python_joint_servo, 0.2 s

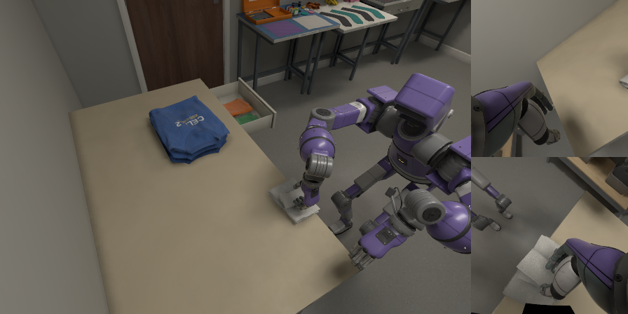R joints 135 6 -82 57 88 -104 -42, 601 -49 866, 3 -67 -74, -4 74 -67, 31, tips 15 24 124, 21 70 125, 4 70 125, -13 71 122. L joints 130 54 -66 99 69 -87 41, 614 246 933, 0 0 -100, -100 0 0, 41, tips 15 -19 124, 21 -74 125, 4 -75 125, -13 -75 122. Torso joints 220. Base. Camera 1112 356 1697, -34 -59 -73, -88 48 2
right.servo_j([2.360, 0.111, -1.437, 0.999, 1.532, -1.824, -0.739])
right.gripper.move(0.031)
right.move_thumb(0.015, 0.024, 0.124)
right.move_index(0.021, 0.070, 0.125)
right.move_middle(0.004, 0.070, 0.125)
right.move_ring(-0.013, 0.071, 0.122)
left.servo_j([2.271, 0.944, -1.152, 1.735, 1.207, -1.526, 0.718])
left.gripper.move(0.041)
left.move_thumb(0.015, -0.019, 0.124)
left.move_index(0.021, -0.074, 0.125)
left.move_middle(0.004, -0.075, 0.125)
left.move_ring(-0.013, -0.075, 0.122)
torso.move(0.220)
base.move(0.000, 0.000, 0.000)

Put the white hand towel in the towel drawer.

right.servo_j([2.361, 0.108, -1.436, 0.997, 1.533, -1.825, -0.738])
right.gripper.move(0.042)
right.move_thumb(0.015, 0.017, 0.124)
right.move_index(0.021, 0.076, 0.125)
right.move_middle(0.004, 0.077, 0.125)
right.move_ring(-0.013, 0.078, 0.122)
left.move_thumb(0.015, -0.018, 0.124)
